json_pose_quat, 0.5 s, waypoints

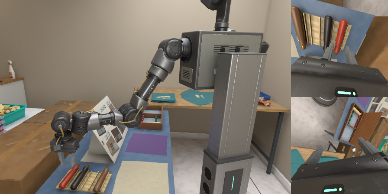R 677 -194 440, -14 43 -89, -28 85 45, 110. L 6 770 96, 5 -2 -100, 39 92 0, 37. Base. Camera -805 635 622, 93 -26 -27, -27 -96 1
{"right": {"position": [0.677, -0.194, 0.440], "rotation": [0.035, 0.153, -0.960, -0.231], "gripper": 0.110}, "left": {"position": [0.006, 0.770, 0.096], "rotation": [0.026, 0.198, 0.980, -0.006], "gripper": 0.037}, "base": [0.000, 0.000, 0.000]}

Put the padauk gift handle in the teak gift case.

{"left": {"position": [0.012, 0.766, 0.031]}}
